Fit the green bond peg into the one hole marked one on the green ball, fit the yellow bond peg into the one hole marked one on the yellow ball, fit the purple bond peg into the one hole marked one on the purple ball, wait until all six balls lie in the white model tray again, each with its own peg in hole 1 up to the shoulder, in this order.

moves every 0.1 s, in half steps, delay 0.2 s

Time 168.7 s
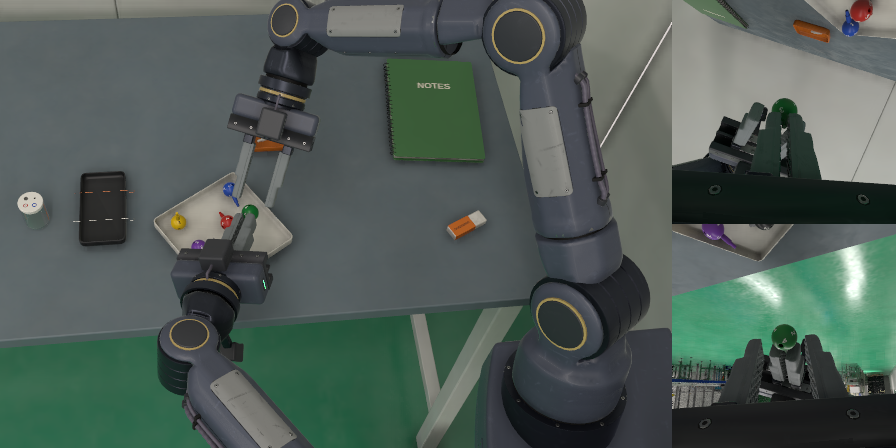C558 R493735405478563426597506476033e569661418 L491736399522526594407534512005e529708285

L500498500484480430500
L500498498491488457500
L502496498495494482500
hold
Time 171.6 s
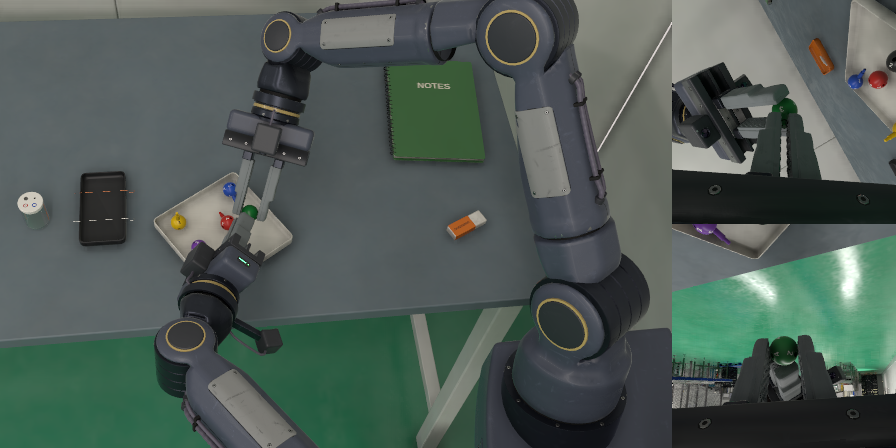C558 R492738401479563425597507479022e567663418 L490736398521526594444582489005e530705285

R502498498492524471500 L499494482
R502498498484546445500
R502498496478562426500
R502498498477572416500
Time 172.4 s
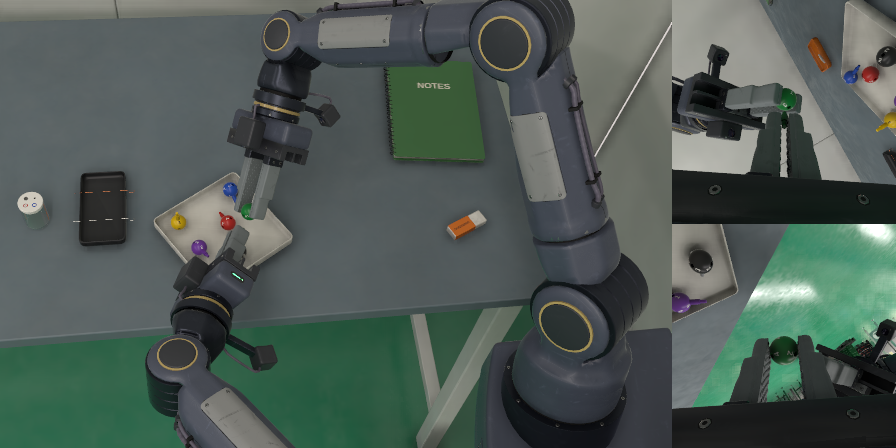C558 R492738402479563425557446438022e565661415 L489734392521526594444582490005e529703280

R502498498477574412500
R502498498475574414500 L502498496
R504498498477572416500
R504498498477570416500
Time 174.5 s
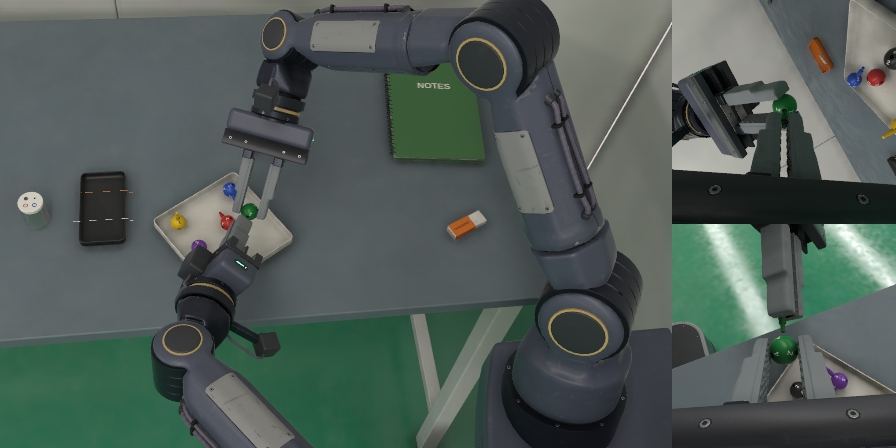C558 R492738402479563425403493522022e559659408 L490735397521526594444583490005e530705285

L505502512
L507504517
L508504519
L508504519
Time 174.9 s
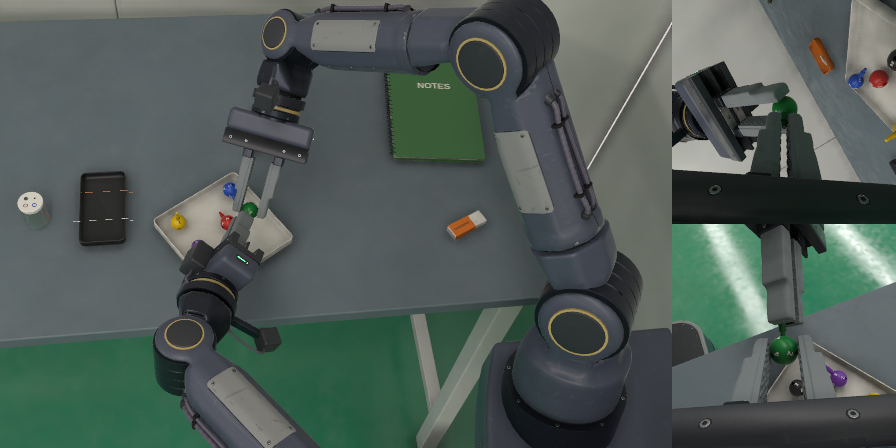C558 R492739402479563426403493522022e559659408 L490736399521526594445583490005e530705286

hold
hold
L504500500
L503498492
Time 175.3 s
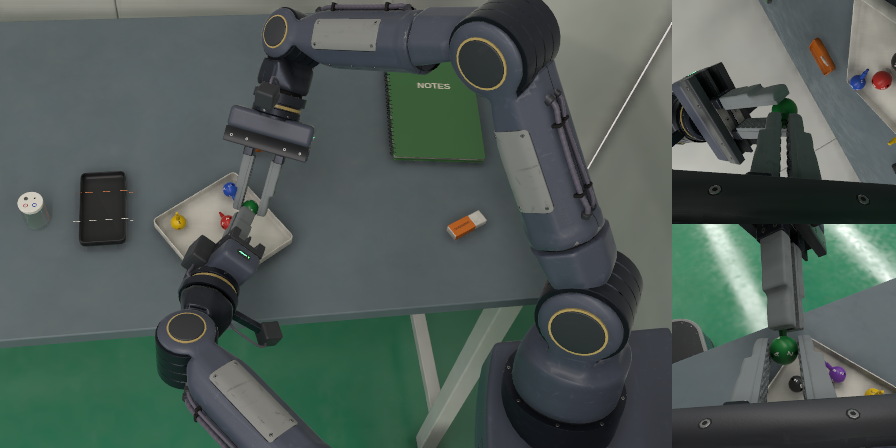C558 R492739403479564426403493522022e559659408 L491736401521526594444582490005e530706289

L503496488
L501496488
hold
hold
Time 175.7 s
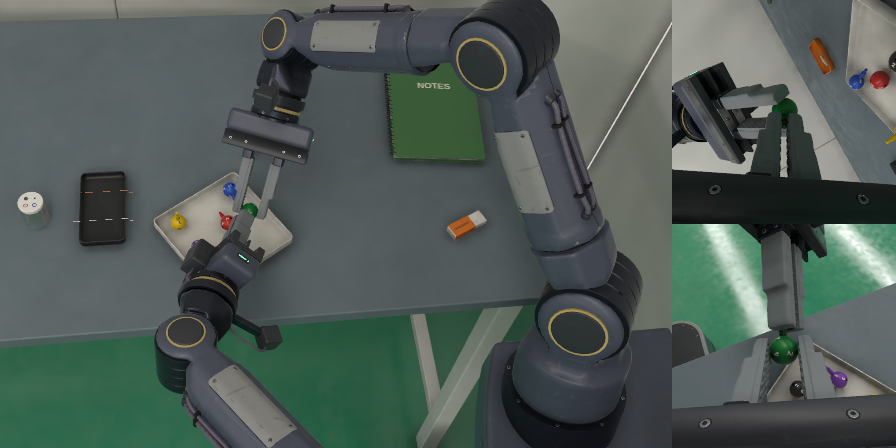C558 R492739402479563425403493522022e559659408 L491736399521526594445583490005e530706287

R504498500
hold
L502496496500498500514
L502496496500498500510
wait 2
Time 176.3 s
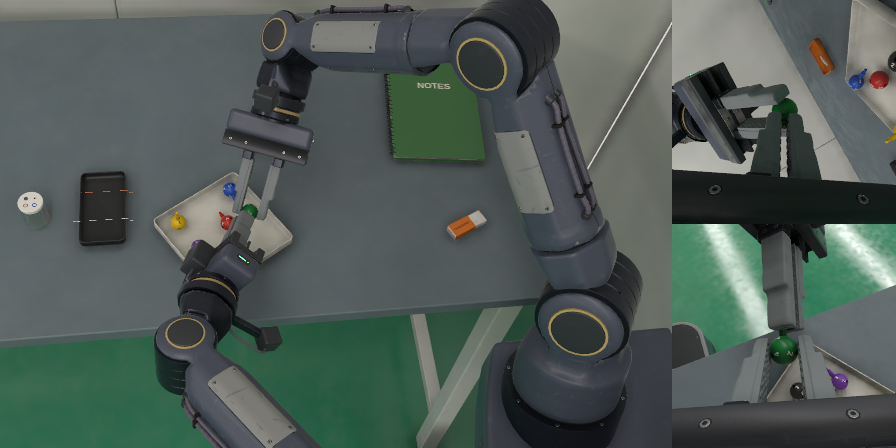C558 R492739402479563425403493522022e559659408 L491736399521526594445583489005e530705286

L502498496
hold
hold
hold
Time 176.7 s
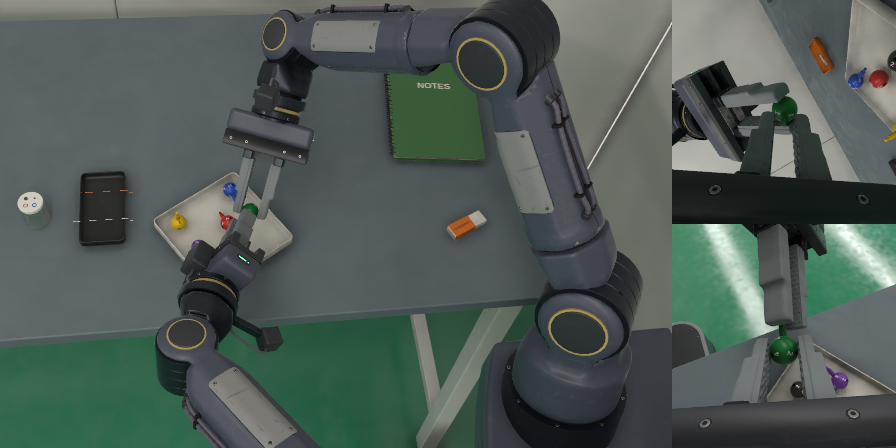C558 R492738402479563425403493522022e559659408 L490736399521526594445583489015e530705286

L502498498
L501496492
L499494484
L496488470
R502500498502500500500 L495486457
R503514506510498497500 L495482441
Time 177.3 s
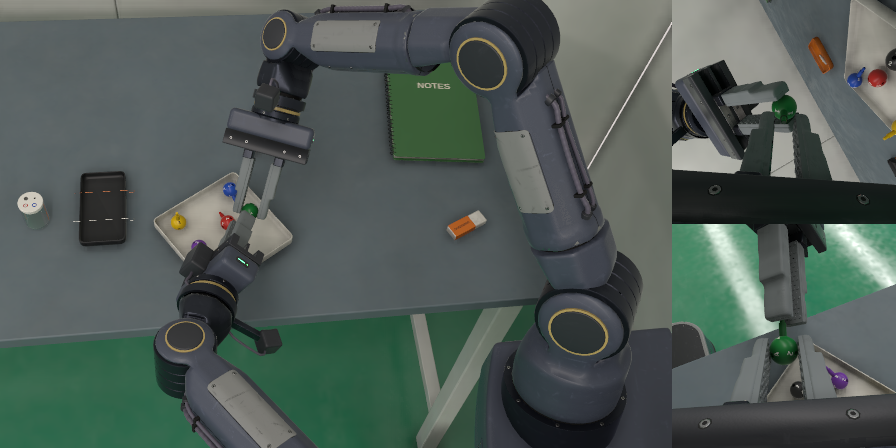C558 R492738402479563425403493522022e559659408 L490735397521526594445583489015e530705285

R507530515520494496500 L493484433500502500500
R508550525533492493500 L495486441
R509566535545490490500 L497492458
R511576539551486488500 L500494478
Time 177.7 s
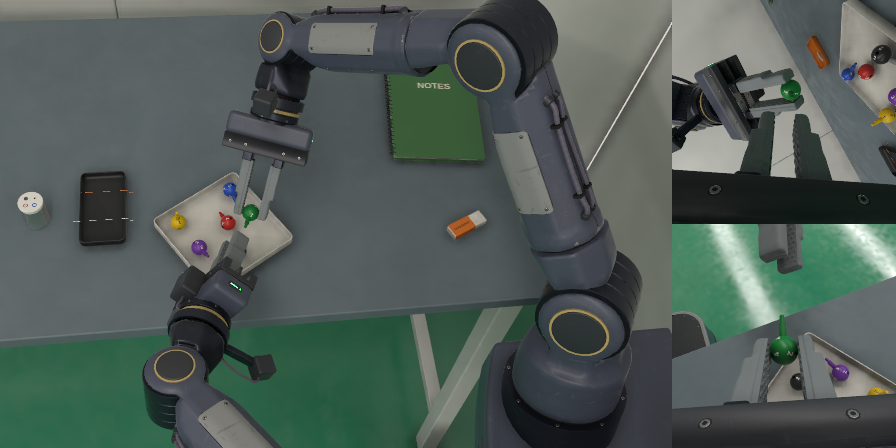C558 R492742403482568429402494519022e558659407 L488733387521526594445583489015e529701275

R513580543553484486500
R511574535543488489500 L502498498
R508564527531492492500
R505552514516496495500
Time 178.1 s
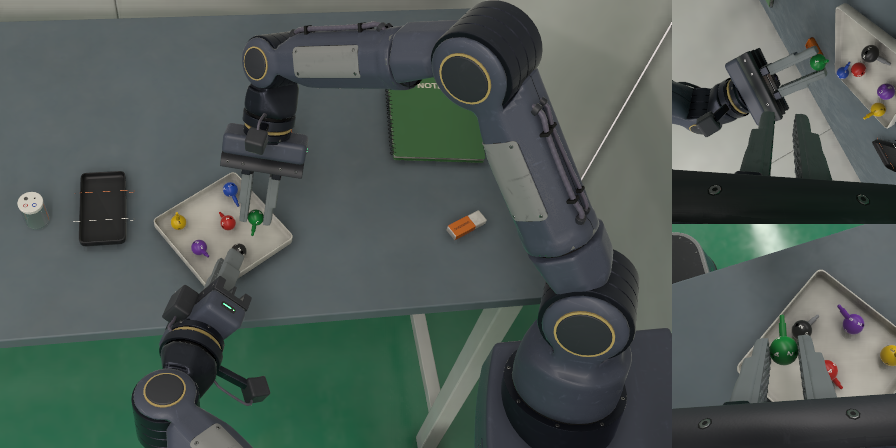C558 R494757411494588454400497509022e553660404 L487732381521526594445583489015e529700271

R504538504
R502524498502500500500
R502510498
R502504498
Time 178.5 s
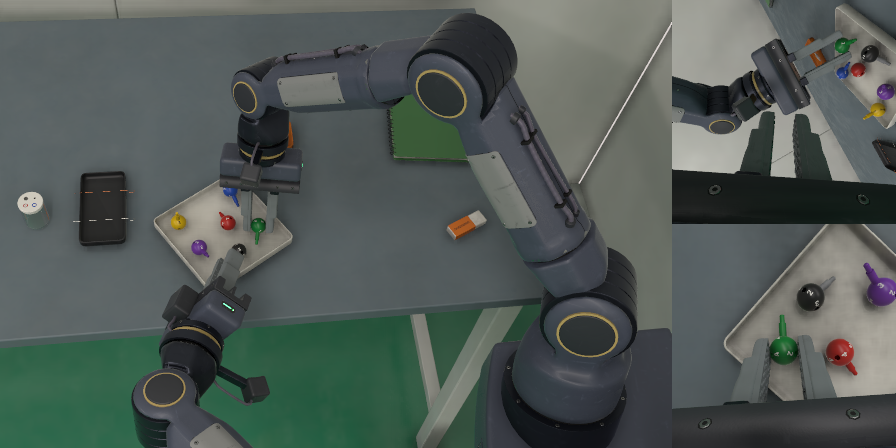C558 R495768415499594467400501505022e548664402 L487732381521526594445583489015e529700271

hold
hold
hold
R502498498500500500514
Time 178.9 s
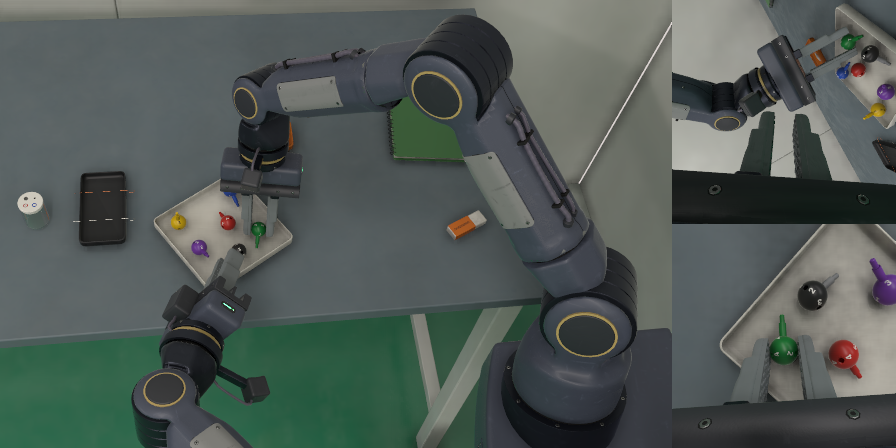C558 R495770415499594467400500505022e547664403 L487732381521526594445583489015e529700271

R502498498500500500507
hold
hold
hold
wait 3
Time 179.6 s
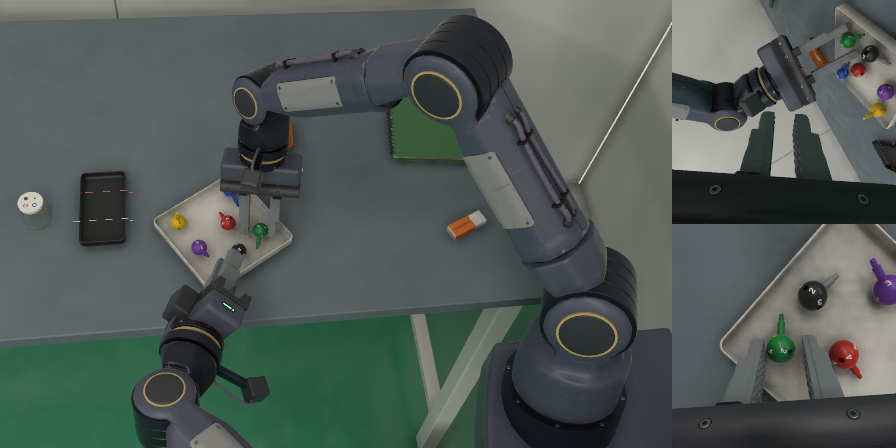C558 R495770415499594467400500505029e547664403 L487732381521526594445583489015e529700271

R502486500
R504468504
R503454508
R503450508
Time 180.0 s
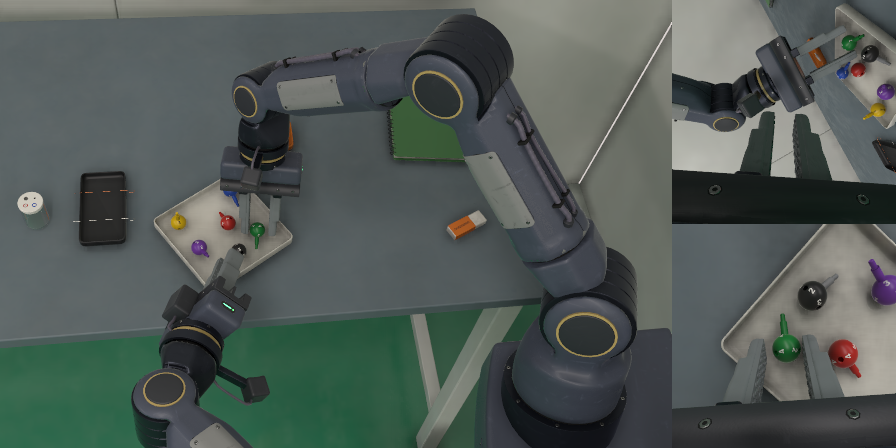C558 R495769415499594467400500505029e548664403 L487732381521526594445583489015e529700271

R492460505504504498486
R476476500510512497500
R450486496521526494500
R424484496531540490500
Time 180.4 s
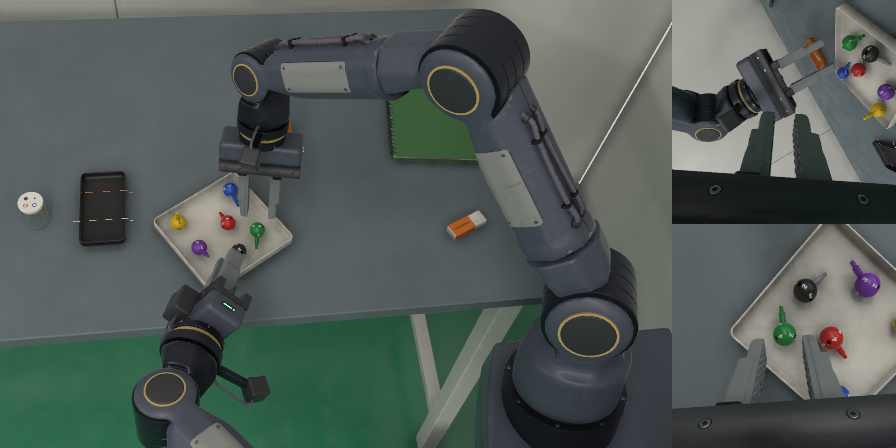C558 R494760417499595469400501507029e551661401 L488732381521526594445583489015e529700271

R406482496539550491500
R402480496541552495500
R416482497536546499500
R438484497528536500500
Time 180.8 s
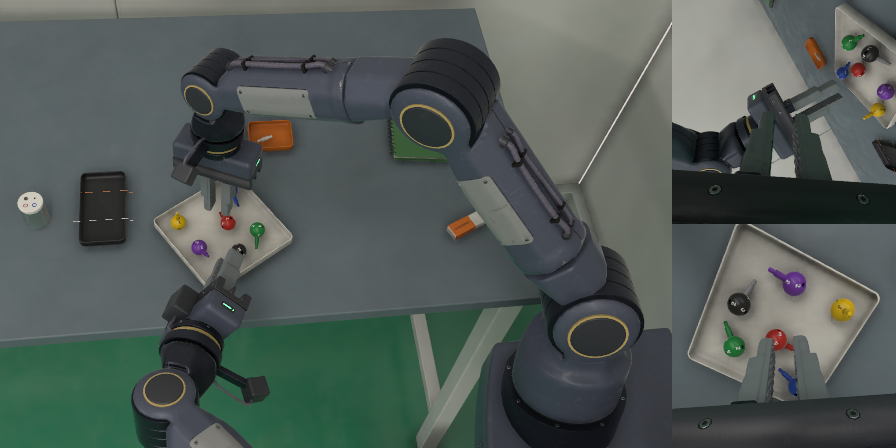C558 R478757416499600491407502536015e543663392 L487732381521526594445583489015e529700271

R462490497518522501500
hold
R498496500502502500500
hold
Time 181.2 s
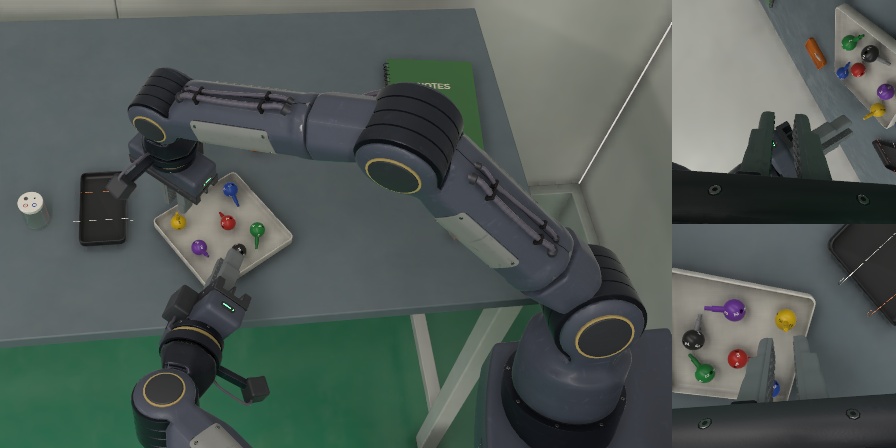C558 R466755416499600508417495555015e534668382 L487732381521526594445583489015e529700271

R502498498
hold
R502502498
R504510500502500502500
R504520500
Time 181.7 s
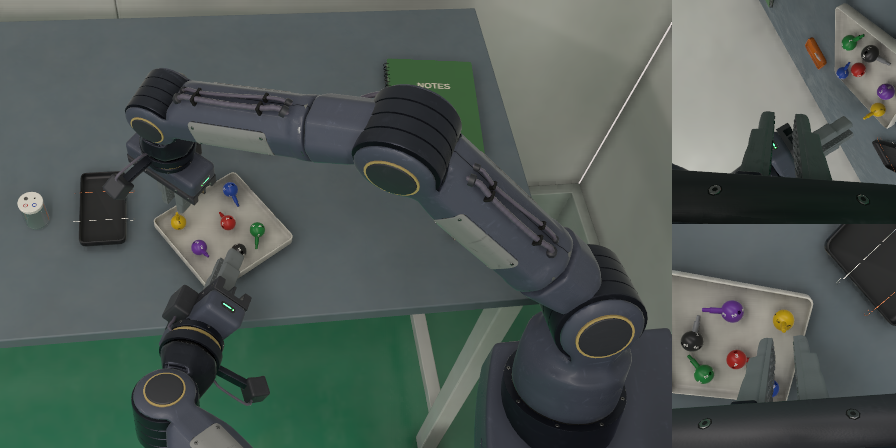C558 R466755416499600508417495555015e534668381 L487732381521526594445583489015e529700271

R504528500
R504532502
R504530502
R502522500
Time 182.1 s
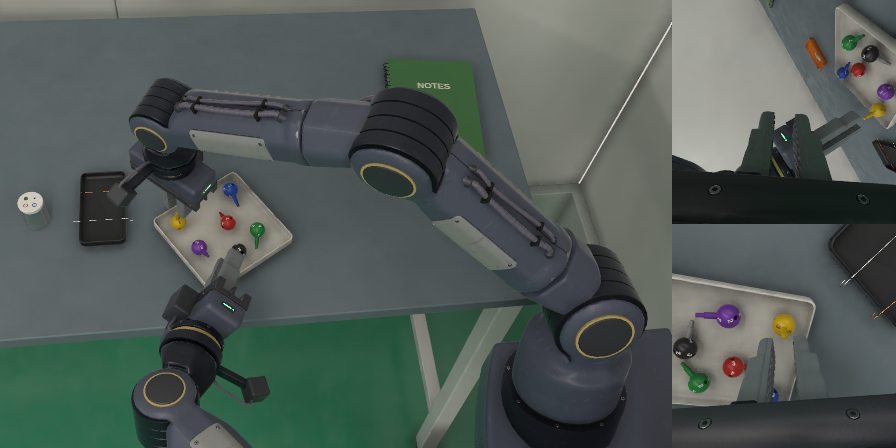C558 R466760417499600509417494555015e533669381 L487732381521526594445583489015e529700271

R502514500
R502508500
hold
hold
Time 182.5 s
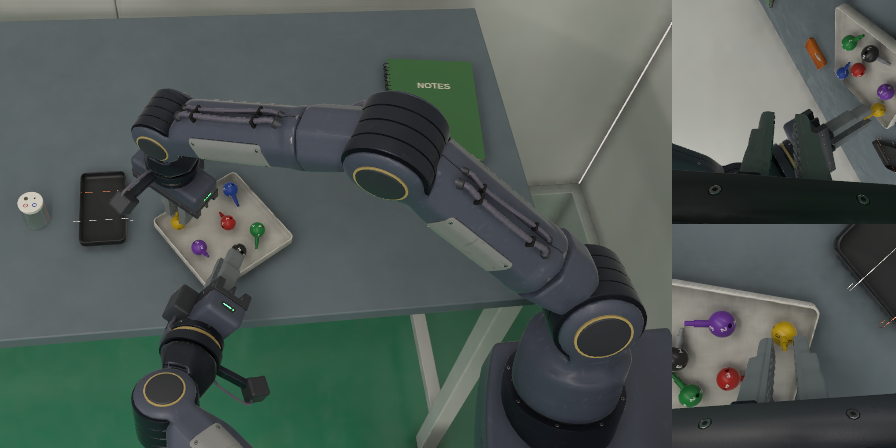C558 R466765417499600509417494555015e531671382 L487732381521526594445583489015e529700271

R502496498502500500485
hold
hold
hold
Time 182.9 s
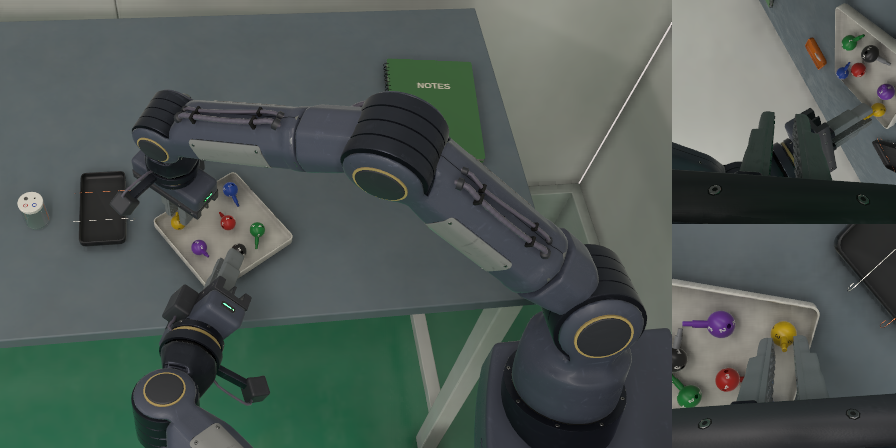C558 R466765417499600509417494555015e531672382 L487732381521526594445583489015e529700271

hold
hold
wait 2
R502484498 L504498498503504512515
R504466498498500502500 L504498498506506525500
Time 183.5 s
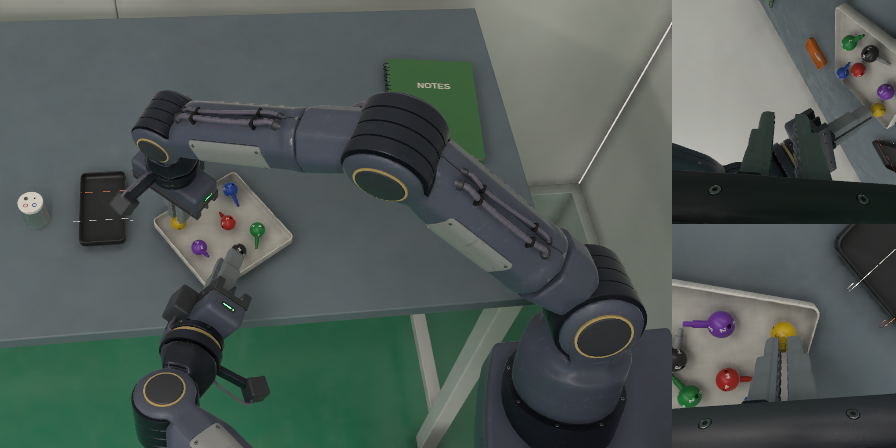C558 R466765417499600510417494555005e531671382 L487732381521526594445583489015e529700271

R510450495492500503500 L504498500509510541500
R521444490482500505500 L502498500512514553500
R538448483465498507500 L502498500513516559500
R550456480453498512500 L502500500513516559500
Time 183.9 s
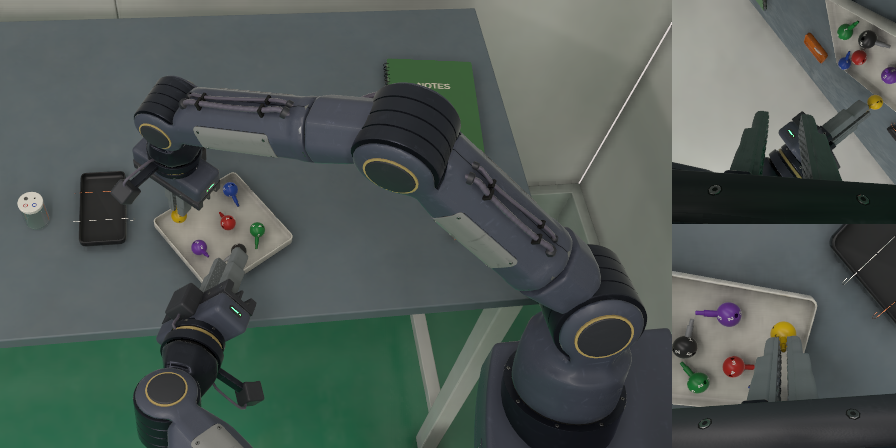C558 R467758417497600506417494555005e534669382 L488732382521526594428570497030e529700271

R558460475447498514500 L504500502513516559500
R560456473443498515500 L504500502513518559500
R558456473443498515500 L504498500513516557500
R558456475443498515500 L504500502514516553500
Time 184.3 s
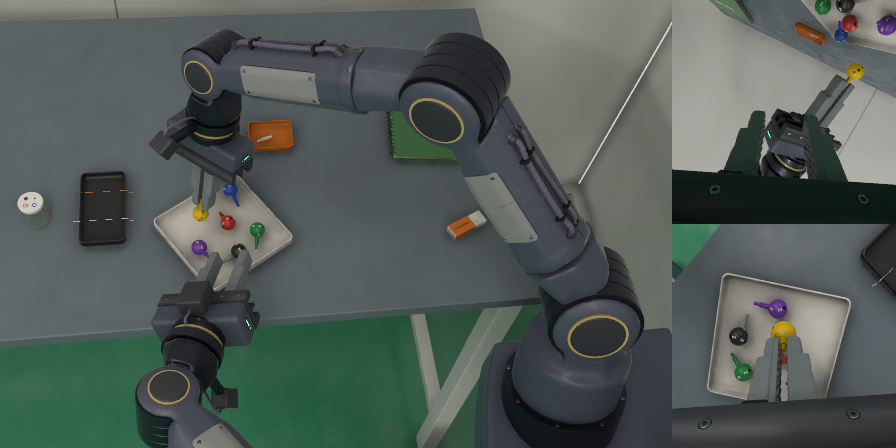C558 R477749413489596474416505554005e545661393 L488732382521526594407534511030e528703270

R556456476447496514500 L507504515511512543500
R554458478449496514500 L508508529507508533500
R543464483459498511500 L514510547505504518500
R535472487469500508500 L516514555
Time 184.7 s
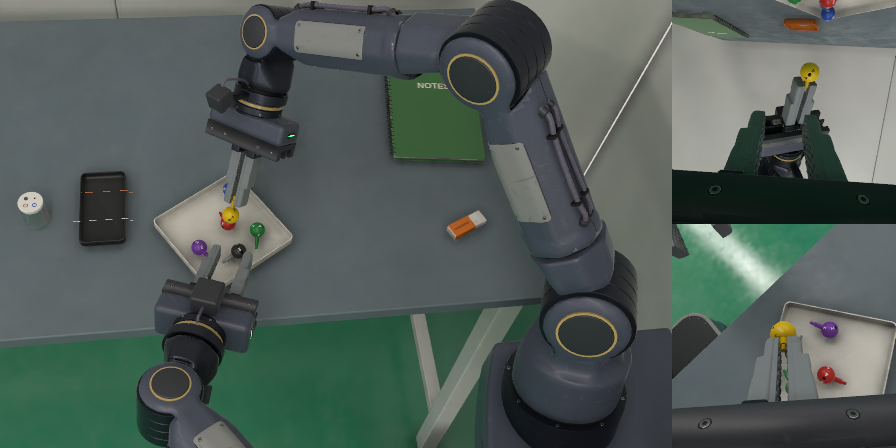C558 R488740408481577440414516548005e556658403 L488733384521526594403499523030e528706270

R519484492484500505500 L514512549
R508494495 L511508535
R502498496498498500500 L507502517
L504500504
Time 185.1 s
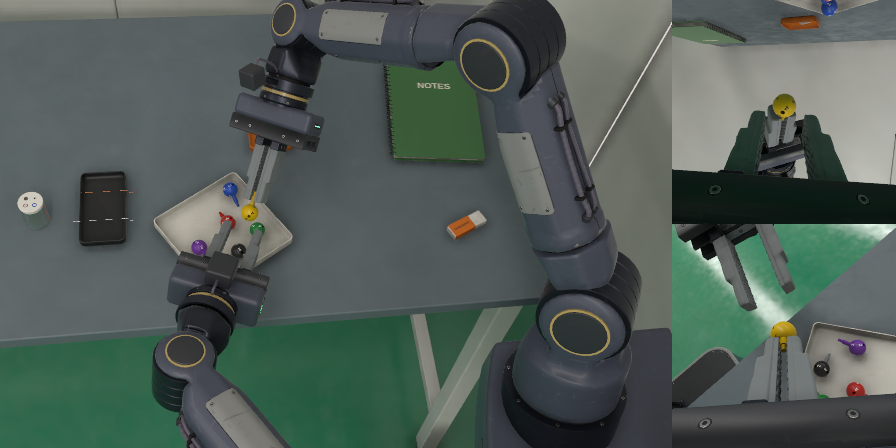C558 R494736406477564426413520545005e560658406 L491735395521526594403493524030e528709279

hold
hold
R502498498505490512500 L502498498500500500503
R502498498508478527500 L502498500
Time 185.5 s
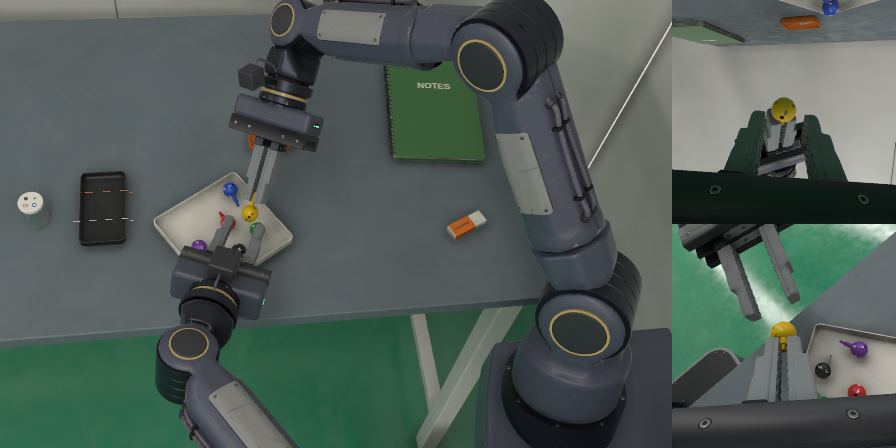C558 R494736406478563426413521544005e559658407 L491736396521526594403493524030e528710281

R500498500512460545500
R500498502517448558500 L504498500
R498498500517444562500
R500496498517446560500
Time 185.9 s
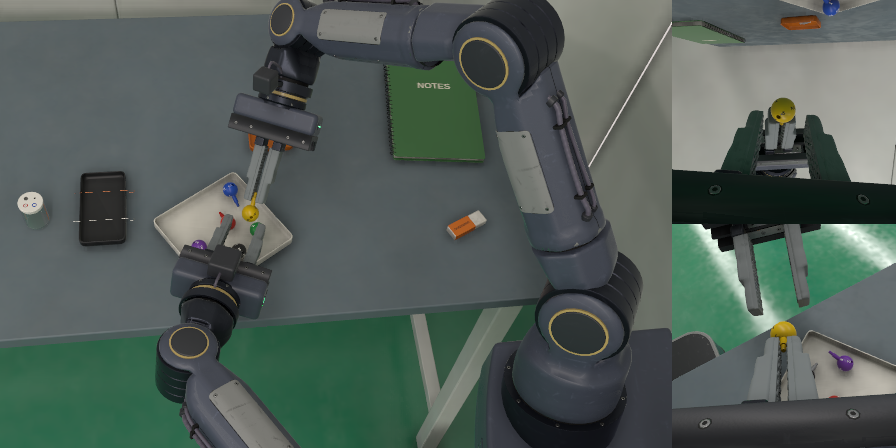C558 R493736406478563426405503531005e560659408 L491736397521526594403493524033e528710281

R500498498514456549500 L502498498
R500496498509468537500
R502498498504482520500
hold
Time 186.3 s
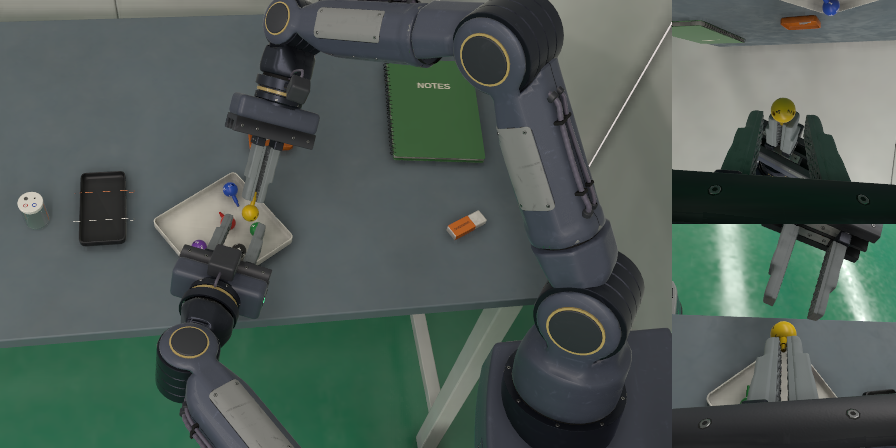C558 R493736406480563425409460491005e560660409 L491736397521526594403493524033e528710281

hold
hold
L505500506500498500500
L507504515500496498500
L510508525
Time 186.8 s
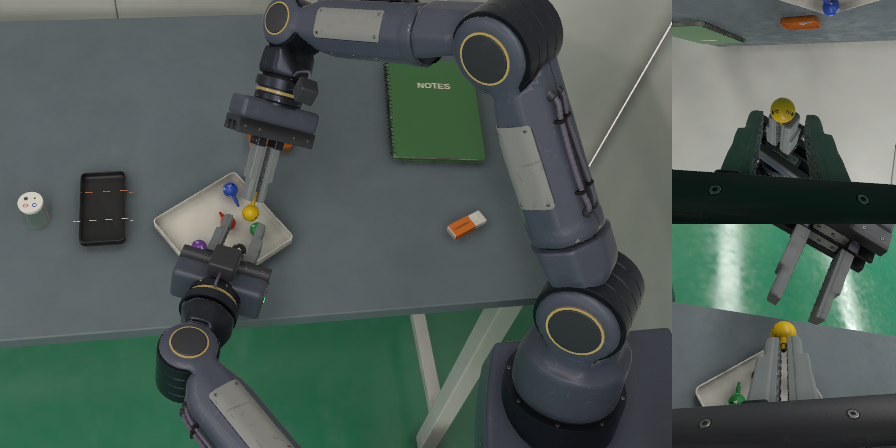C558 R493736406480563425412455486005e560660410 L491736397521526594403493524033e528710281

L510508527502498500500
L508504525502498500500
L507502517
hold
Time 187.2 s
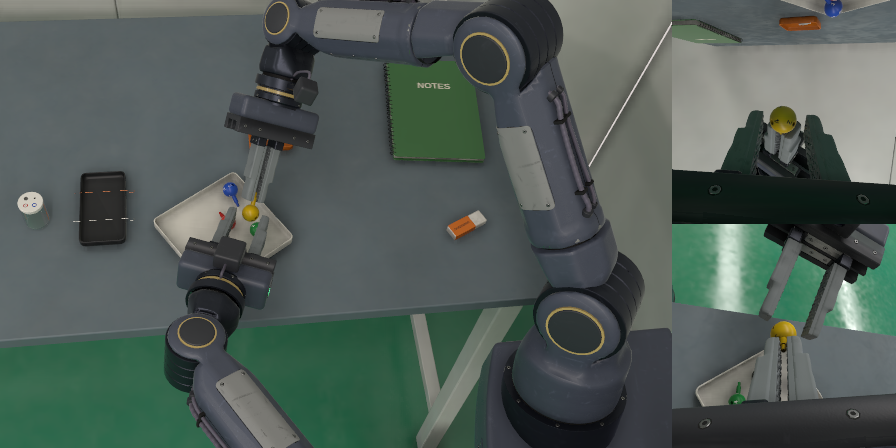C558 R493736406480563425412455486005e560660410 L492738401520525595403494522033e529711284

hold
L502498498500500500467
hold
hold
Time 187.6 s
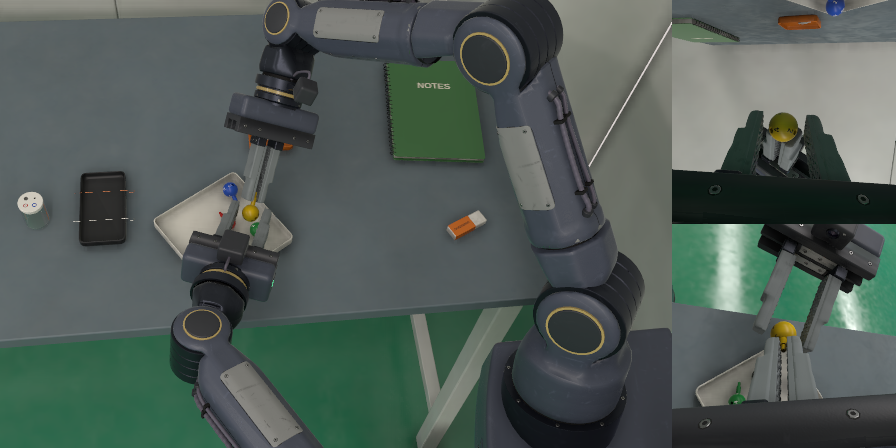C558 R493736406480563425412455486005e560660410 L493738404519525595402494521033e529712286

hold
hold
hold
R502498498
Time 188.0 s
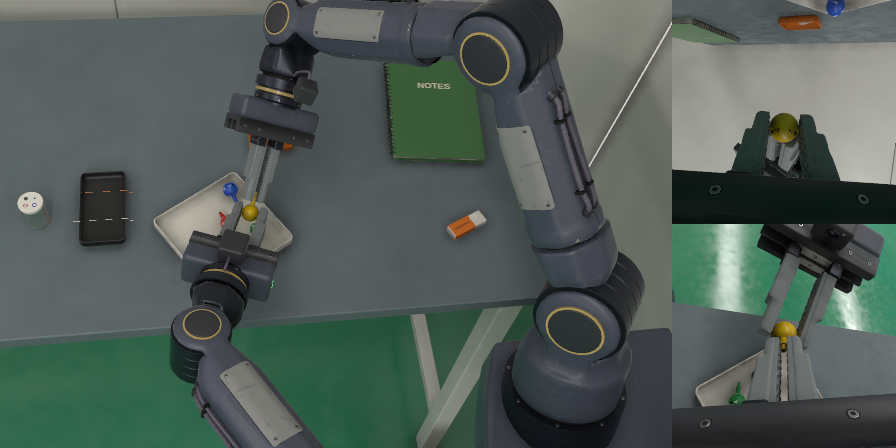C558 R493736406480563425412455486005e560660410 L493738404519525595402494521022e529712286

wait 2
R504494504
R505488508
R507482517 L502498496
R508478523
R510476527
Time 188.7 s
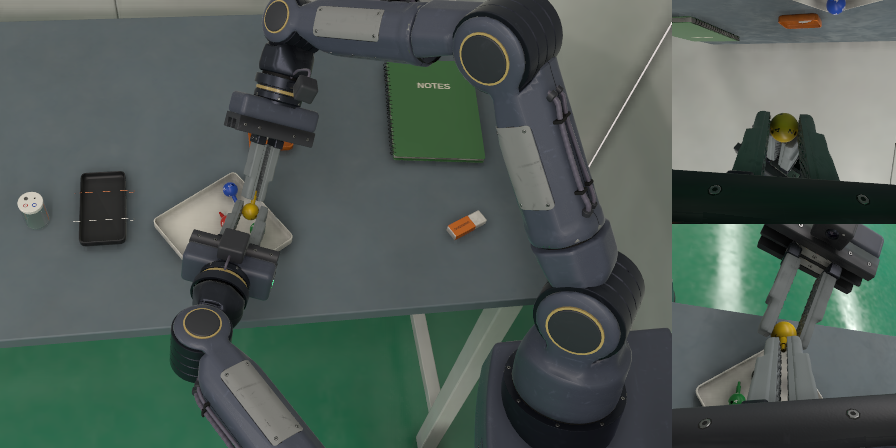C558 R493735407480563425412455486005e560660410 L493738404519525595402494521022e529712287

R508480521 L502498496498498494500
R507486511 L502498498493490465500
R504494502 L502498498486482431500
L504498498482476404500
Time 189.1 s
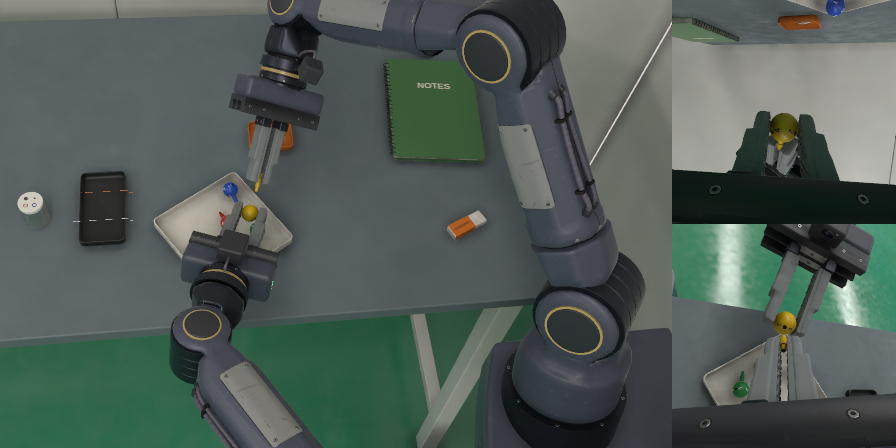C558 R494731411480563425412455486005e561660411 L493738404519525595402496521022e529712286

L504498498479472394500
L504498498479472392500
L502496498479472394500
L502498498479472394500
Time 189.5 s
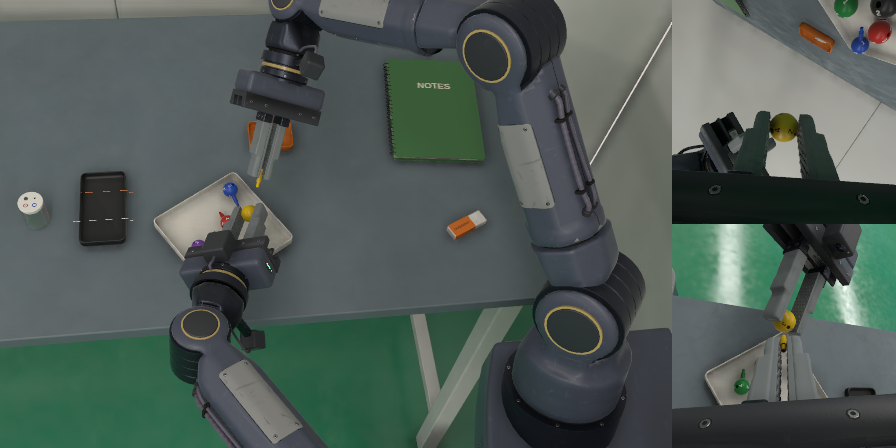C558 R494731412480563425412455486005e561660411 L493738404519525595416554503022e530709287

L502498498479470390500
L502498498477468386500
L502498498477470388500
L504498498479472390500
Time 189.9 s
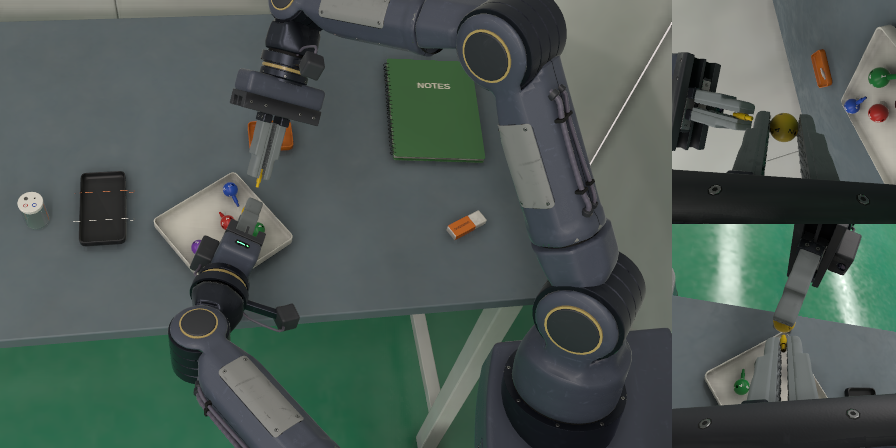C558 R494731412480563425412455486005e561660411 L493738404519525595479595479022e531705289

L504498498481472392500
L502498498479470392500
R502498496 L502498498477470388500
R500500494 L504498498480474396500
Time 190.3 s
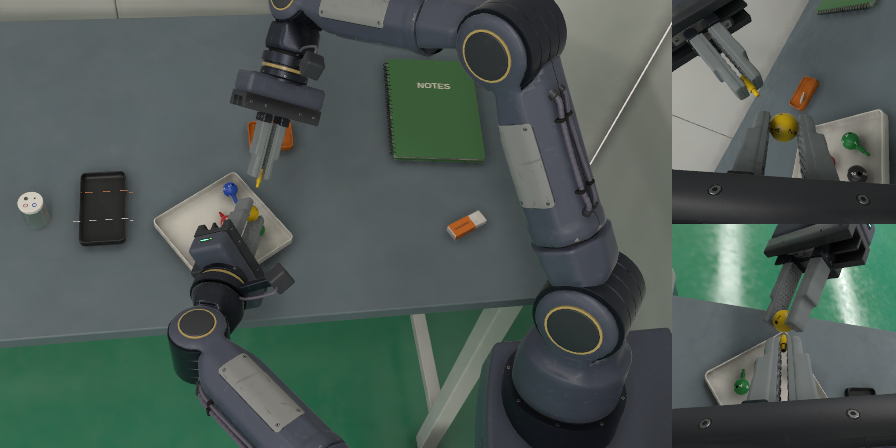C558 R494731412480563425412455486005e561660411 L493738404519525595555578469022e532703291

R501504490 L502498498481476408500
R499506488 L502498498488486445500
R499508486
R499508486
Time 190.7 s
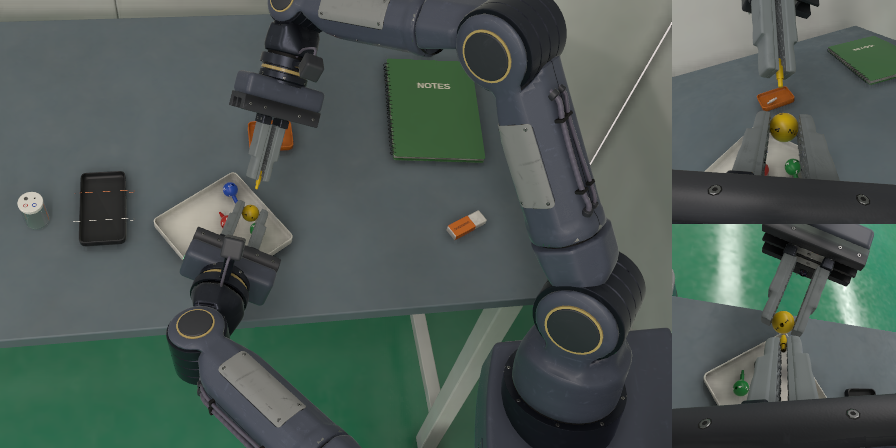C558 R494731411480563425412455486005e561660411 L493738404519525595596515476022e533701293

R501506488
R500502494
hold
hold
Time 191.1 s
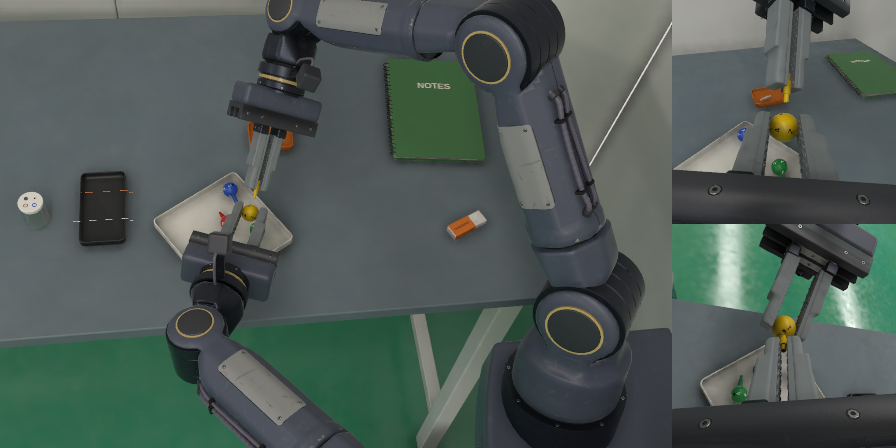C558 R493733409480563425412455486005e561660410 L493738404520525595598505478022e533701294

hold
R502500494504502500500
R503502492508504503500
R501502490
R501502492
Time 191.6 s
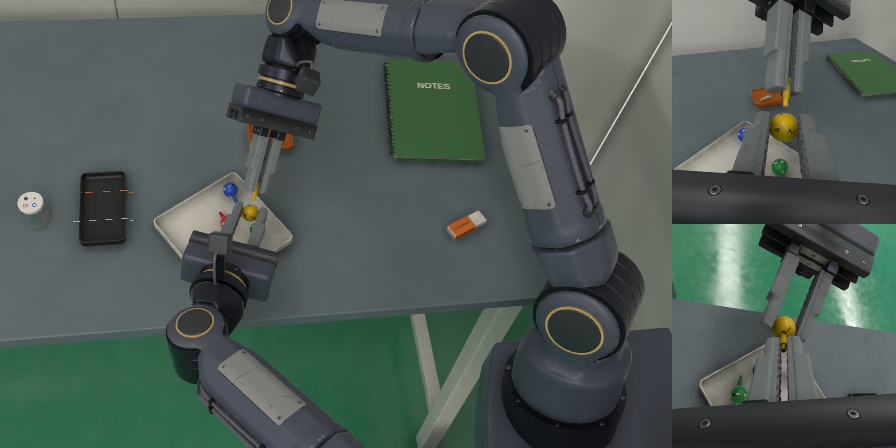C558 R493734408479564426412455486005e561660410 L493738404520525595597506478022e533701294

R499504492
R499506490
R499508486
R499510484
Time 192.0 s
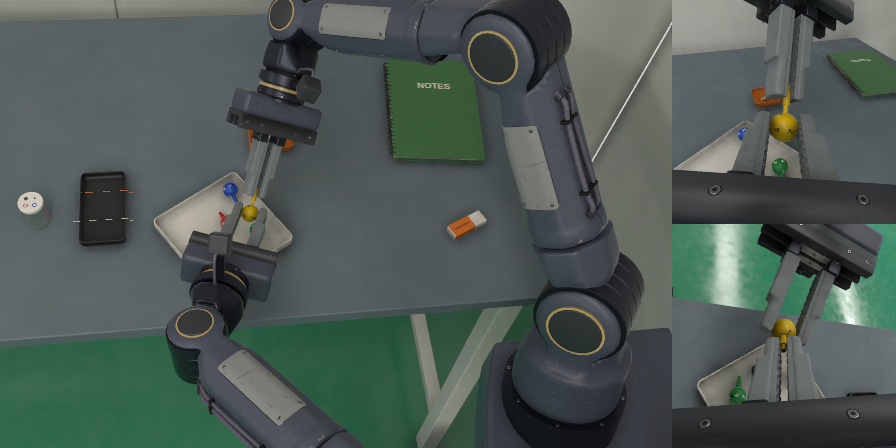C558 R493735407478565427412455486005e562658409 L493738404519525595598506479022e533701294

R497512482
R497512482
R499510486
hold
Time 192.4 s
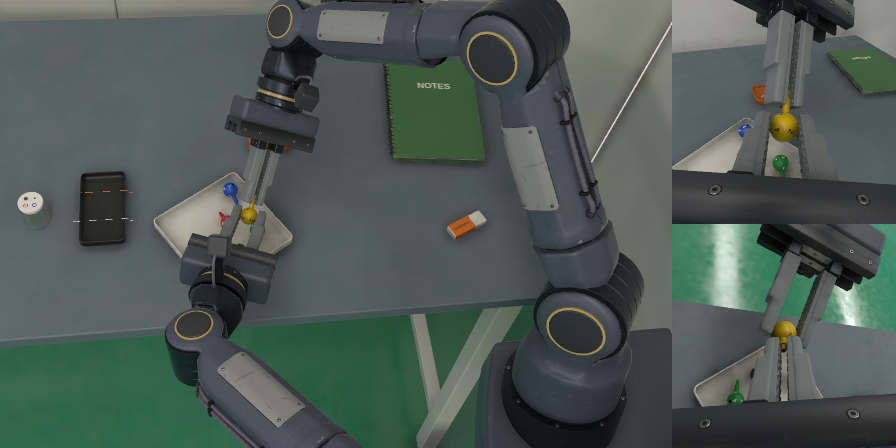C558 R492737405478565428412454486005e562658409 L492739403519526595598506479022e533701293

R504500496
R506492502
R506490504
R504492504
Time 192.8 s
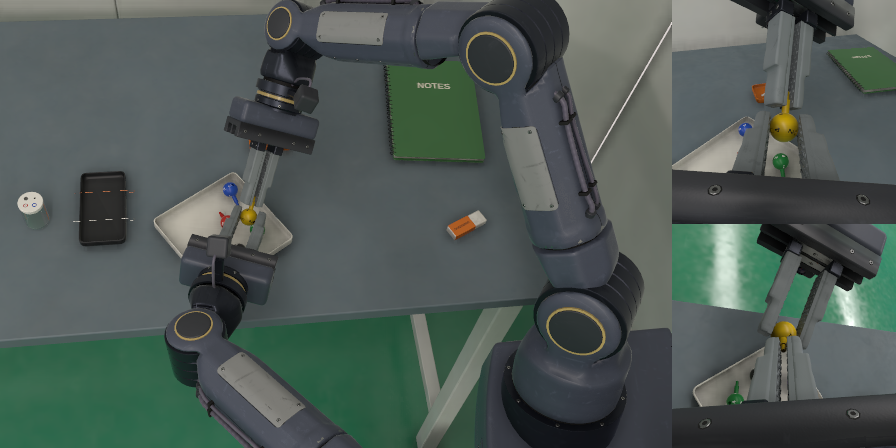C558 R492737405478565427412454486005e561659409 L492739403519526595598506479022e533700293

R504494502
hold
hold
R502498500
L502500496500498500515
